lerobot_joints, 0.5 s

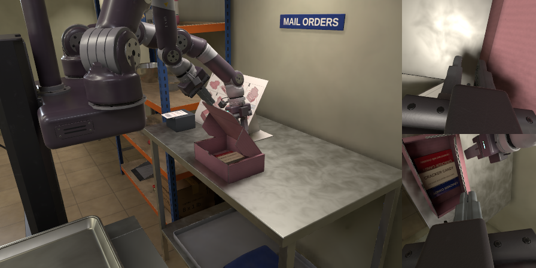R joints -42 39 3 129 50 -32 -101, 429 19 260, 62 1 -78, 78 2 62, 0. L joints -9 83 9 41 21 46 -95, 593 49 82, 0 -26 -97, -100 -1 0, 24. Torso joints 946. Base. Camera -108 -891 560, 44 81 -37, 87 -49 -4
{"right_j1.pos": -42.0, "right_j2.pos": 39.0, "right_j3.pos": 2.8, "right_j4.pos": 129.5, "right_j5.pos": 50.1, "right_j6.pos": -32.4, "right_j7.pos": -101.1, "right_grip.pos": 0, "left_j1.pos": -8.8, "left_j2.pos": 83.0, "left_j3.pos": 9.1, "left_j4.pos": 40.9, "left_j5.pos": 20.7, "left_j6.pos": 46.2, "left_j7.pos": -94.6, "left_grip.pos": 25, "t1.pos": 946.5, "forward.pos": 0.0, "left.pos": 0.0, "turn_left.pos": 0.0}

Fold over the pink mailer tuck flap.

{"right_j1.pos": -42.5, "right_j2.pos": 41.7, "right_j3.pos": 5.3, "right_j4.pos": 128.1, "right_j5.pos": 45.7, "right_j6.pos": -36.2, "right_j7.pos": -95.4, "right_grip.pos": 5, "left_j1.pos": -8.9, "left_j2.pos": 81.8, "left_j3.pos": 10.6, "left_j4.pos": 42.4, "left_j5.pos": 21.3, "left_j6.pos": 44.4, "left_j7.pos": -95.5, "left_grip.pos": 25, "t1.pos": 946.4, "forward.pos": 0.0, "left.pos": 0.0, "turn_left.pos": 0.0}
